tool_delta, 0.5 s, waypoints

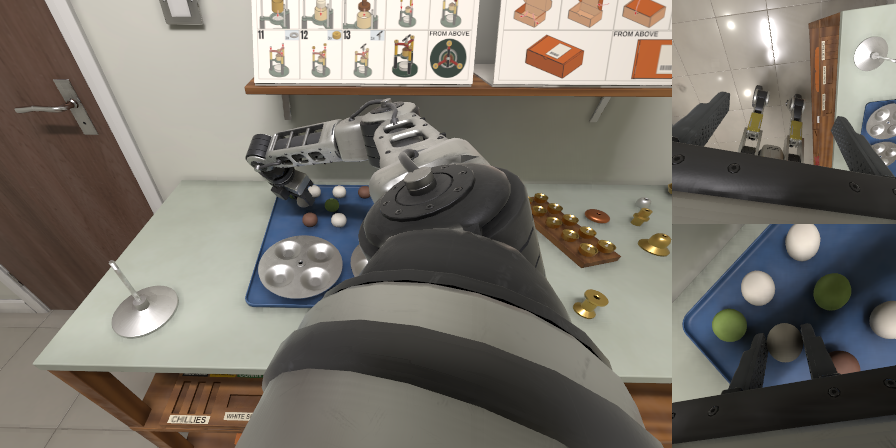R -88 449 648, 30 85 44, 82 0 -57, 37. L -411 62 22, 0 100 0, 36 0 93, 110. Base. Head -69 40. Camera 496, 0 64 77, 100 0 0

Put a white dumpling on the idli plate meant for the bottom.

R448543423500500500497 L500500500 B500500500
